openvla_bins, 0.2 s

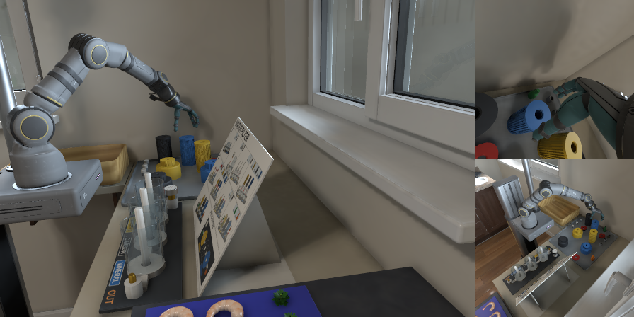R -210 -128 1431, 5 95 30, 78 -23 58, 77, tips 12 -6 105, 18 84 106, 3 84 106. Base. Camera 449, -5 -95 -29

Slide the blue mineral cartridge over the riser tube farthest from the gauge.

128 139 131 128 128 128 245 128 128 128 128 128 128 128 128 128 128 128 128
